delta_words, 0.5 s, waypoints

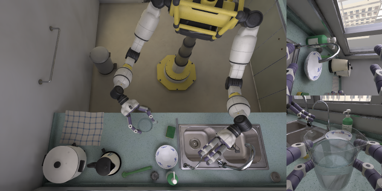R 2 1255 140, 65 23 -73, -75 0 -66, 104, tips 29 -66 234, 29 63 234, -29 61 234, -29 -64 234. L 401 1151 -78, -74 22 -63, -28 -96 -1, 202, tips 29 117 235, 29 -117 235, -29 -117 235, -29 117 235. Camera 1389, -1 96 29, 100 1 0

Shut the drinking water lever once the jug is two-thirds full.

R left 7 down 44 away 1 cw 1 close 15t500523497i500463493m500462491r500536494 L up 1 away 1t500500500i500500500m500500500r500500500
